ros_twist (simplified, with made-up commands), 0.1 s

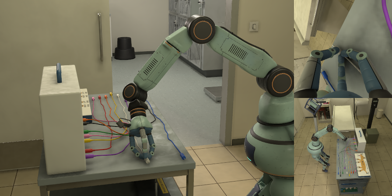R 492 246 13, -15 68 -72, 14 -70 -70, 7, tips 0 -19 147, 3 0 142, -12 1 146. Base. Camera 446 1472 621, 3 -95 -30, -100 -2 -1

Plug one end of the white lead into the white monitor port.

twist: {linear: {x: 0.000, y: 0.000, z: 0.000}, angular: {x: 0.00, y: 0.00, z: 0.00}}
gripper: {position: 0.008}
thumb: {thumb_x: 0.000, thumb_y: 0.000, thumb_z: 0.000}
index: {index_x: 0.000, index_y: 0.000, index_z: 0.000}
middle: {middle_x: 0.000, middle_y: 0.000, middle_z: 0.000}
cmd_vel: {linear: {x: 0.000, y: 0.000}, angular: {z: 0.00}}
